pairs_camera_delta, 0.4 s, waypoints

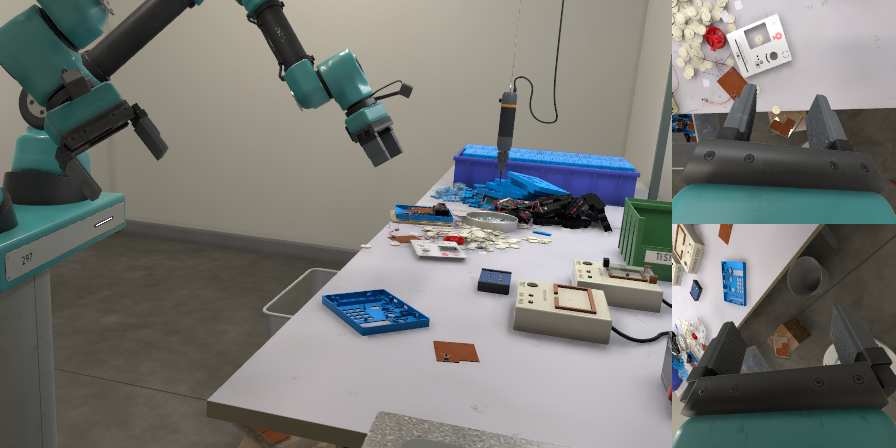R -274 -73 873, 60 79 7, -67 55 -50, 94. L 105 -143 1384, 49 87 5, -46 30 -83, 56. Camera 384, 6 -97 -23

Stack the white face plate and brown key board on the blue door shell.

R: position x=+0 y=+0 z=+0 | L: position x=+107 y=+90 z=+5 rotation rx=-3.5 ry=-22.3 rz=-0.8 grip=-5
